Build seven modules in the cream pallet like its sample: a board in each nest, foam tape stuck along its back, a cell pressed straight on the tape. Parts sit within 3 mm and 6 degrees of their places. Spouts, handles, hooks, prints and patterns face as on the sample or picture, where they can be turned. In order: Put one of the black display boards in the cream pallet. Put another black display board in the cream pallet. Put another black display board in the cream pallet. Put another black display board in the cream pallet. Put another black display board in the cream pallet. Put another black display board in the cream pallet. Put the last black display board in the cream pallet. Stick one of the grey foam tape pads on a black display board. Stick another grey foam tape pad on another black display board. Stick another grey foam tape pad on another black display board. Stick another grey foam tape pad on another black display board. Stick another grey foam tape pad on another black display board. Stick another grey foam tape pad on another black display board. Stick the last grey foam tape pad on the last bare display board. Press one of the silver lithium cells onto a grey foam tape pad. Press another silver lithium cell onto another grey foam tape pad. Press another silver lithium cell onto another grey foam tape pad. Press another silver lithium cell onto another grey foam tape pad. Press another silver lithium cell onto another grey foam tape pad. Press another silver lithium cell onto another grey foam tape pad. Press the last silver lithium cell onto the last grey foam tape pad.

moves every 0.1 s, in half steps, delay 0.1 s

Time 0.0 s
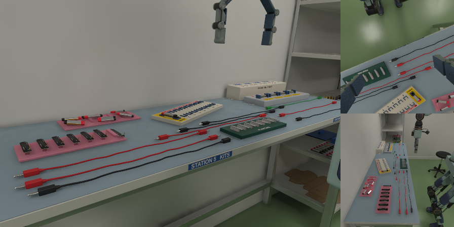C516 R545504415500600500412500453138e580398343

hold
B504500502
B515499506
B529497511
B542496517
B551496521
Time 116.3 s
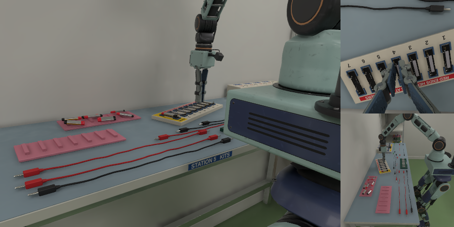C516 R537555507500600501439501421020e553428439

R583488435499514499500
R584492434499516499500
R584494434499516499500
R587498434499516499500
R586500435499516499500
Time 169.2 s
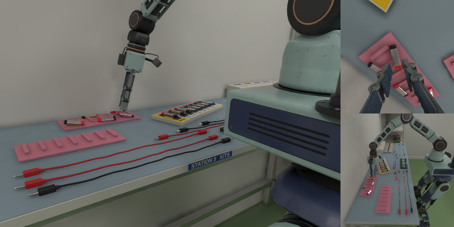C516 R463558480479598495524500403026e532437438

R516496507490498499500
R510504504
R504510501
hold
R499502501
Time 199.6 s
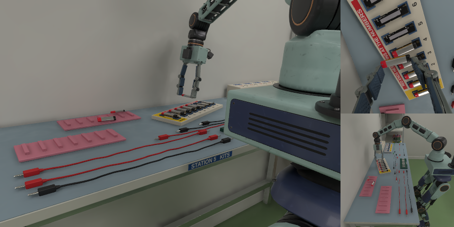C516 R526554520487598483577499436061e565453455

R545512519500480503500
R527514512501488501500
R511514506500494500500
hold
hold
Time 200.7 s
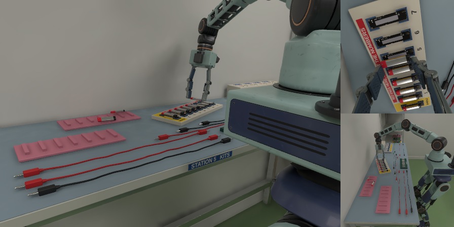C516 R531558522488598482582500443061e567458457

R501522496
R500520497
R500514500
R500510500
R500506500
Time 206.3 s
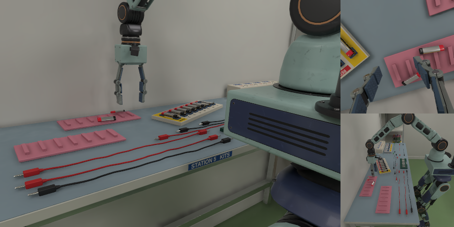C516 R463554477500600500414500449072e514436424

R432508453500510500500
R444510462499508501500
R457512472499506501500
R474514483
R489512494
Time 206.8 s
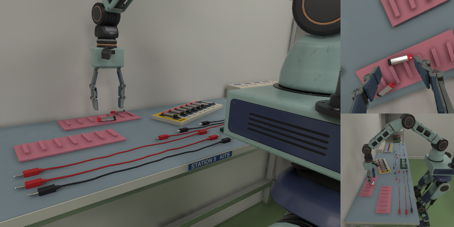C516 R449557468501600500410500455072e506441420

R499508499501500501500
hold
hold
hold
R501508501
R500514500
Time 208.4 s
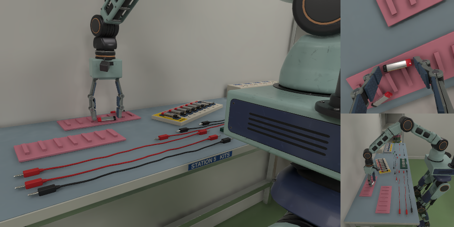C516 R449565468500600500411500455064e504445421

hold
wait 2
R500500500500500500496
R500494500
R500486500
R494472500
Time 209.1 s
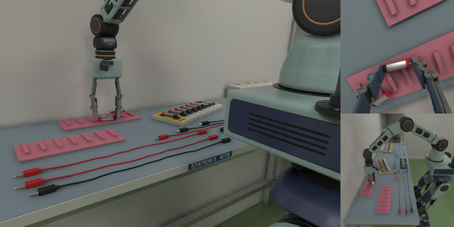C516 R449563468500600500411500455061e505444421

R486466503500496500500
R469478509500488500500
R456496510499480499500
R458514509499480499500
R466520509501484501500
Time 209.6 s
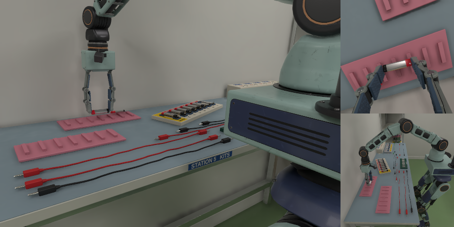C516 R441560470501600499416500445061e502450422

R483518506501490501500
R494514503
R499508501
R500504500
hold
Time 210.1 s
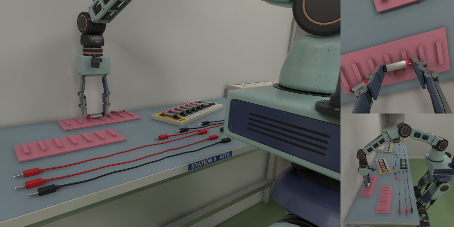C516 R438563471500600500419500441061e500454423

hold
R500500500500500500511
hold
hold
hold
hold
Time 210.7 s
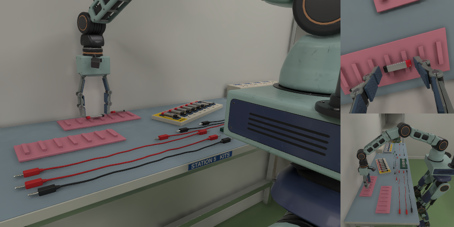C516 R438563471500600500419500441072e500454423

hold
R500496500
R500488500
R500480500500496500500
R501474499500488500500
R501476499500474500460
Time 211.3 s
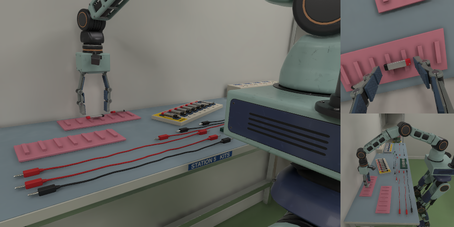C516 R438559471500600500421500438072e501452422

R500486500500454500460
R499496501500436500460
R499498501499426501465
R500496500499424501500
R500496500500422500500
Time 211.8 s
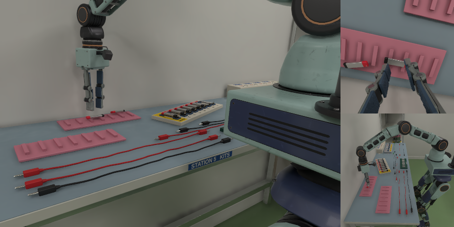C516 R438557471500600500469500405025e504451425

R500498500501422501500
R500498500501424501500
R501498501500428500500
R500500500500432500500
R500504500500444500500
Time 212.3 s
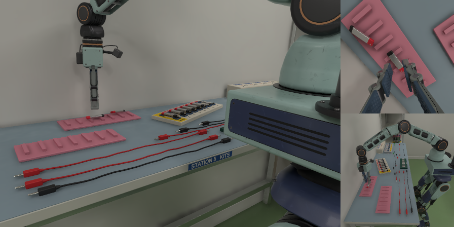C516 R438557471500600500537500407025e507451428

R500502500500456500500
R500504500500470500500
R500506500500484500500
R500506500500494500500
hold
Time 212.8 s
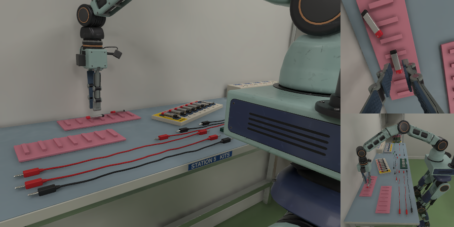C516 R438558471500600500559500419025e507452429

hold
R500506500
R500514500
R499522501
R497526503
R499524501
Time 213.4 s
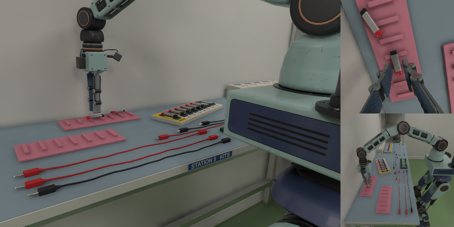C516 R438561471500600500559500419025e506455430

R500518500
R500510500
R500508500
hold
hold
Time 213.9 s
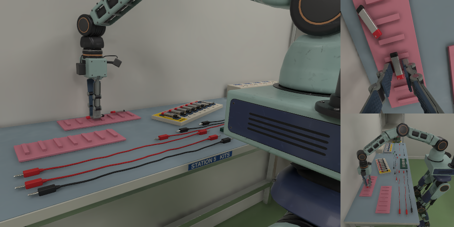C516 R438565471500600500559500419025e506457430

R500500500500500500487
hold
hold
hold
hold
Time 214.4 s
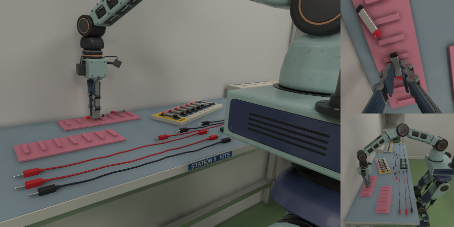C516 R438565471500600500559500419015e506457430

hold
R500498500500500500496
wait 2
R500494500
R501486501
R509474506
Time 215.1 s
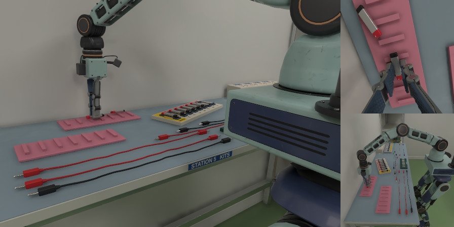C516 R438564471500600500559500419015e506456430

R521468512500504500500
R543468525500510500500
R561476538500518500500
R578482549499524499500
R585486553499528499500
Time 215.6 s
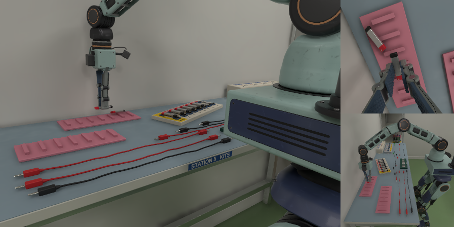C516 R451556479500600500548500412015e515447433

R590488554500530500500
R590490554500532500500
R591492556499534499500
R590494554499536499500
R587496554501536499500
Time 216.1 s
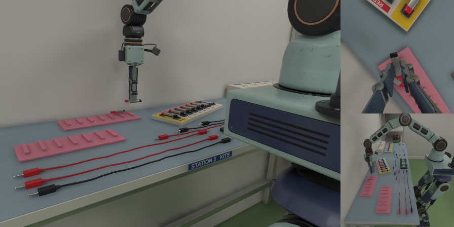C516 R473554492500600500522500403015e528440438

R587496554501536499500
R587498554500536500500
R590500554500536500500
R590500554500534500500
R587500554500534500500
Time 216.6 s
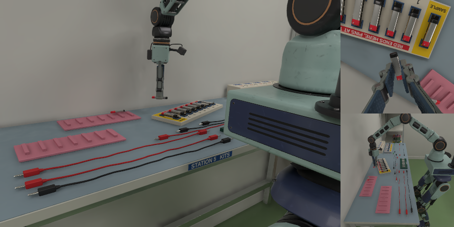C516 R500553508500600500485500401015e538439443

R588502556501536499500
R588502556501534499500
R588502556500532500500
R587506551500530500500
R580508547500526500500
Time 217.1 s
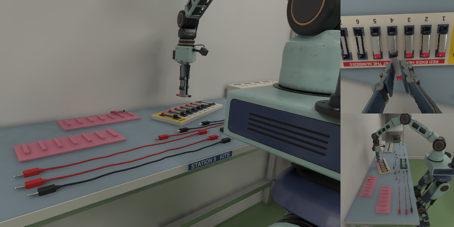C516 R522554521500600500457500410015e548443449

R567508540501520499500
R553510535501516499500
R540512525500512500500
R523512514500506500500
R510512507
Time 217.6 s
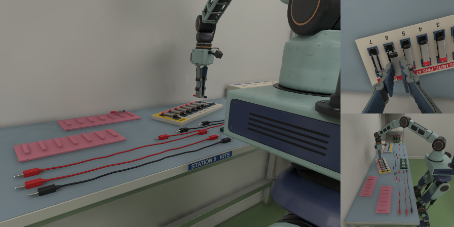C516 R538557531500600500443500418015e554450453

R501508501501502499500
hold
hold
hold
R500504500
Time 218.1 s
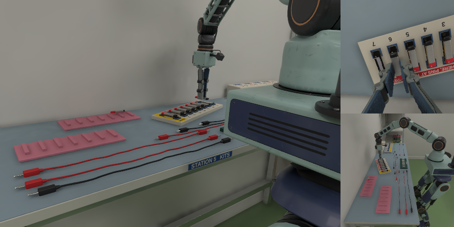C516 R538558531501600500442500418015e554450453

R501510501
R501518501
R501520501
R500518500
R499514501
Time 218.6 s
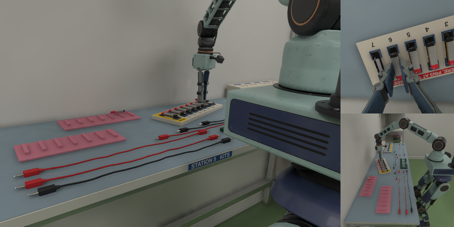C516 R538562531501600500442500418015e554453454

R499510501
hold
R500502500
R501500499499498501511
hold
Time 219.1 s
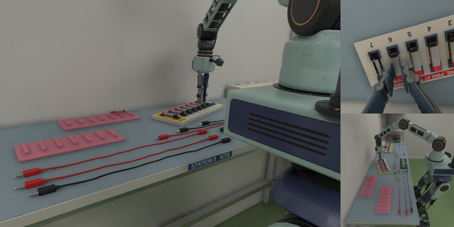C516 R538564531500600500443500418016e554454454

R500500500500500500500
hold
hold
hold
R500498500
R500488500
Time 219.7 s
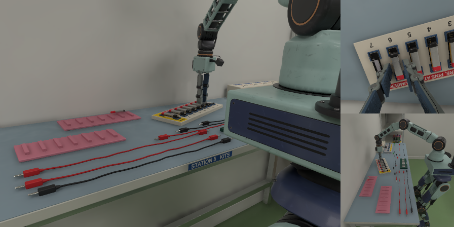C516 R538563531500600500443500418026e554454454

R500478500
R500480500
R499490501
hold
hold
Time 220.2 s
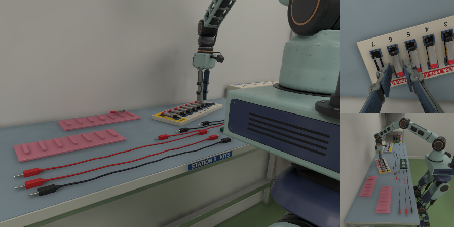C516 R538560531500600500443500418026e554452454

hold
R500500500500500500473
hold
hold
hold
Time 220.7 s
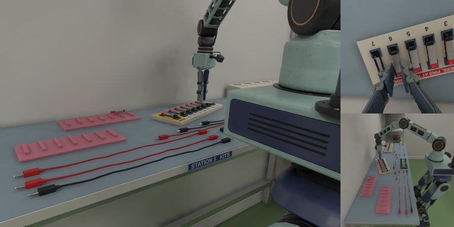C516 R538560531500600500443500418000e554452454

hold
hold
R500502500
R500504500
R500508500
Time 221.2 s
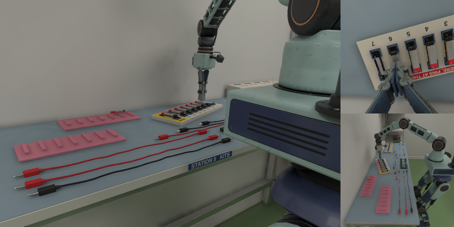C516 R538560531500600500443500418000e554452454

R500512500
R500512500
R500510500
R499508501
hold
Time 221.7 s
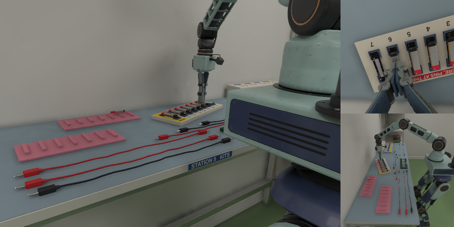C516 R538562531500600500443500418000e554453454

hold
R500500500
R499492501
R490480496
R480470489501500501540
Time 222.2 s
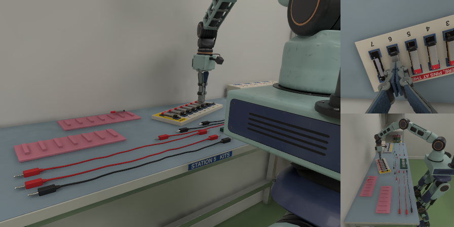C516 R537559531500600500443500418000e553452454

R459470476500500503540
R439478468501500504540
R422486460501500507540
R413488454501500507540
R410490451501500507535
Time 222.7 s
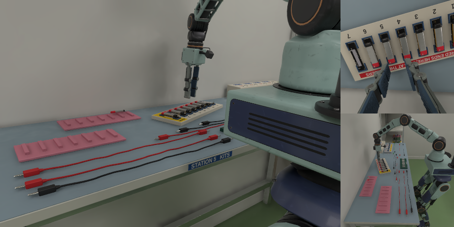C516 R518554521495600502443499418056e548443448

R408492452502500510500
R410494451502500510500
R409496453502500510500
R408498452503500511500
R409500453503500511500
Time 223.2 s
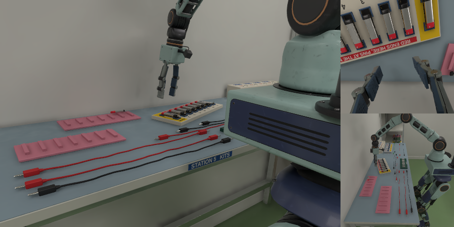C516 R495553509486599504443496418069e540436441

R410500451502500510500
R408502452502500510500
R410504451502500510500
R415504456503500508500
R423506461501500507500
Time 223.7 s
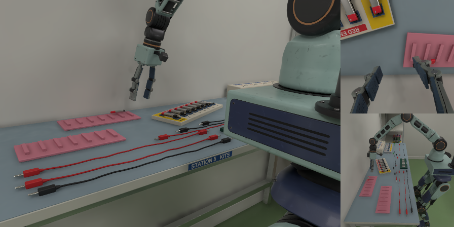C516 R468554495477597507444493418069e530435436

R435510464501500507500
R449512472
R460512478500500503500
R477514489500500503500
R491512497
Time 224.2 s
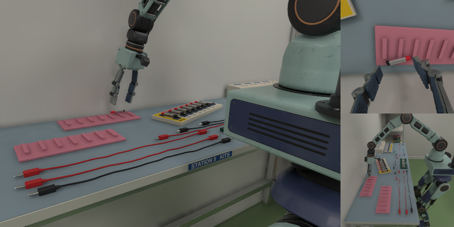C516 R457557490475596507444491418069e524437434

R500506500
R500502500
hold
hold
R499506501
R496514501500502500500
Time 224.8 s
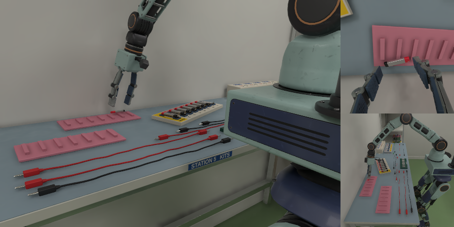C516 R457559490474596508444491418069e524438434

R494522503
R494526503
R494522503
R496518501
R496512501
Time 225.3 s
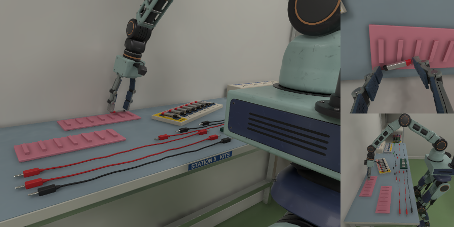C516 R455565490474596508443491418069e522443436

R497506500
hold
R500502500
R500502500500500500489
hold
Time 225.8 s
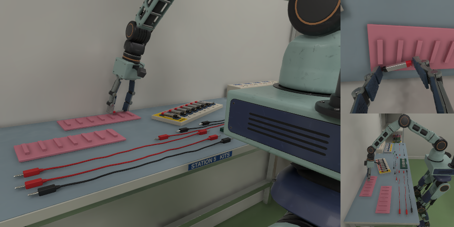C516 R455566491474596508443491418068e521443436

hold
R500500500
R500500500
hold
R500500500500500500496
hold
R500498500
R500494500
R500486500
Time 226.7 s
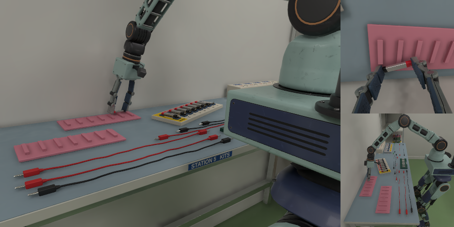C516 R455565491474596508443491418061e522443436

R503476497500502500500
R508470494503504500500
R511478491507508501500
R514492489509512503500
R515502487511516503500
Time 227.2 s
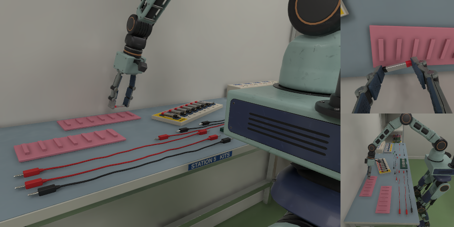C516 R457560489473595513438494421061e523436431

R518504487513518504500
R515504487514518506500
R515506487514518506500
R514508489514518506500
R514508489514516506500
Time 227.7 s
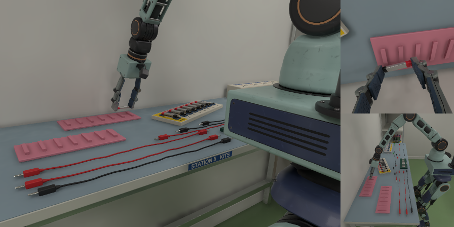C516 R461561485472591530426500432061e518430422

R514510491513514507500
R513512493510512507500
R508512494507510504500
R504512496506508503500
R501512499504506501500
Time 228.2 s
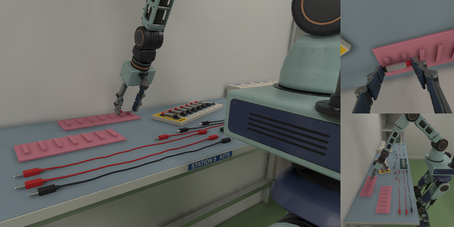C516 R464564483471586541419501441061e513430416

R501510501
R500506500
hold
hold
hold
R500502500500500500511
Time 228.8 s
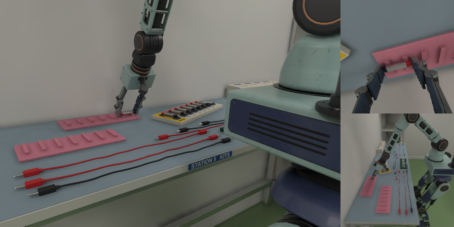C516 R464565483471586543419502442061e512431416

hold
R500500500
hold
hold
hold
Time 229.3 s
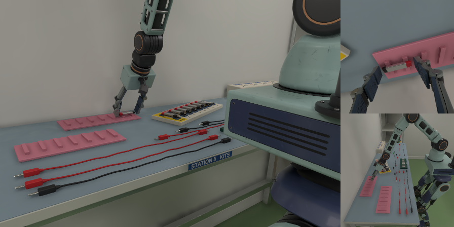C516 R464565483471586543419502442072e511431416

hold
R500492500
R500484500
R500474500500496497500
R500470500500490494460
R500476500500474483460
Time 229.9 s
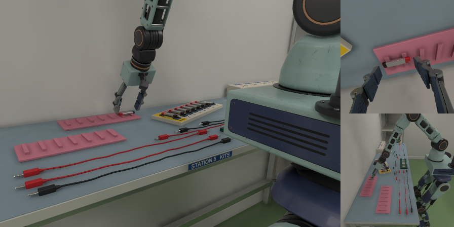C516 R464560483472586542421503439072e514427414

R500486500500460475460
R499492501498448467461
R499492501497440466500
R499492501495438468500
R499492504494436469500
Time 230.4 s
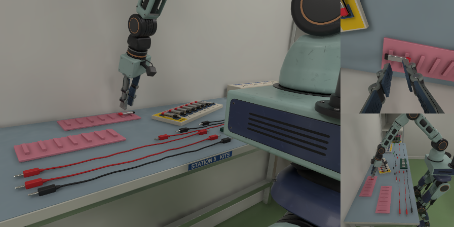C516 R464557484482595526468520407026e518428419

R497494503491436472500
R496496504491436475500e512526539
R496498504488436477500
R496498504487436479500
R499500507488442483500
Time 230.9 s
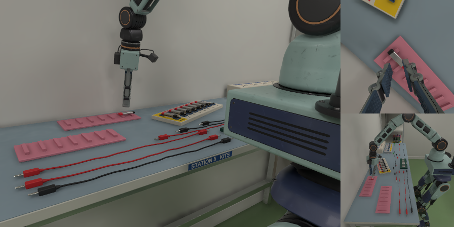C516 R463556485493599510525511404026e522435431

R496502504490448487500
R497504503490458490500
R499506501490468493500
R500508500494482497500
R500508500499492499500
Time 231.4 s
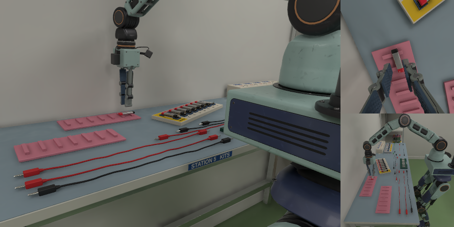C516 R463557486500600500557500418026e522444437

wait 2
R500500500
hold
R500502500
R500506500
R500514500
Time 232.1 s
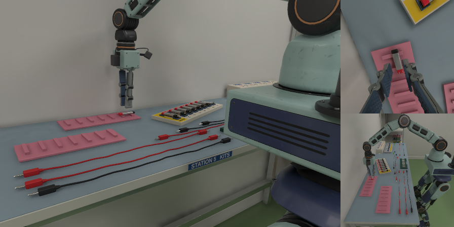C516 R463559485500600500558500419026e521445437

R501520499500498500500
R501524499
R501522499
R500518500
R500512500
